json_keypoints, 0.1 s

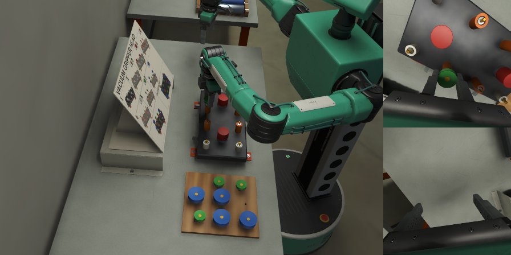R 401 -401 171, 0 0 -100, 61 79 0, 110. L 503 -59 101, 0 1 -100, -1 100 1, 36. Base. Camera 945 1016 1151, -23 -65 -72, -96 28 5
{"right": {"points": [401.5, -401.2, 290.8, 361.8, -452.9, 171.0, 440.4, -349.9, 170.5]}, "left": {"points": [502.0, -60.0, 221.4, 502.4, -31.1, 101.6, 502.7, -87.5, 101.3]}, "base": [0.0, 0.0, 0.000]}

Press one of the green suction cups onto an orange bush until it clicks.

{"right": {"points": [401.7, -401.5, 290.4, 361.8, -453.3, 170.7, 440.7, -350.0, 170.2]}, "left": {"points": [502.0, -60.5, 210.3, 502.2, -35.6, 90.4, 502.5, -83.8, 90.1]}, "base": [0.0, -0.1, 0.000]}
